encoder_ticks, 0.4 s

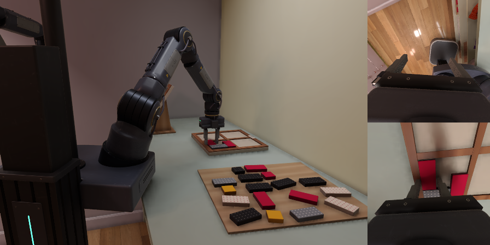R joints 3 45 -38 89 12 43 -59, 468 -422 41, 0 0 -100, 37 -93 0, 43. L joints 1 -5 3 106 -20 80 6, 341 287 314, 0 0 -100, 0 -100 0, 110. Torso joints 523. Base. Camera -722 -454 436, 96 13 -25, 14 -99 -1
2078,2559,1618,3066,2188,2532,1374,43,2060,1996,2082,3250,1820,2961,2111,110,523,0,0,2048

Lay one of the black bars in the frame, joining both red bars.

2089,2490,1581,3091,2178,2563,1393,48,2060,1996,2082,3250,1820,2961,2111,110,523,0,0,2048
